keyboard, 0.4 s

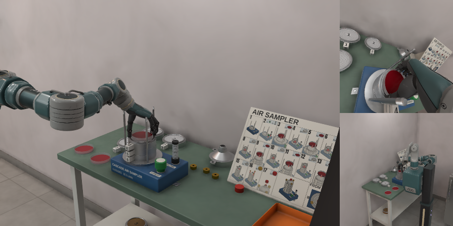R -115 609 1409, -1 100 1, 93 0 37, 79, tips 16 -1 125, 21 92 126, 4 95 125, -12 91 122, -27 92 108. Base. Camera 772, 0 35 94, 100 1 0

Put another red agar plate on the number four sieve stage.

> f8 s1 x15 thumb 0 -12 -1 index 0 5 -1 middle 0 4 0 ring 0 1 0
